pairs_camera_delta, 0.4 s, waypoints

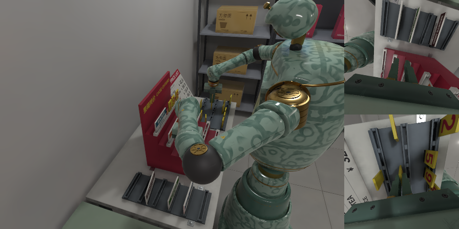R 267 -92 1420, 4 81 58, 97 10 -21, 5. L 62 148 873, 3 81 58, -94 -17 29, 16. Base. Camera 824, -3 -81 -58

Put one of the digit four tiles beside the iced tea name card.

R: position x=-19 y=-33 z=-68 rotation rx=-0.1 ry=+0.3 rz=+0.0 grip=-5 | L: position x=+2 y=+101 z=-22 rotation rx=-0.2 ry=+0.0 rz=+0.0 | base forward=+0 left=+0 turn_left=+0.0
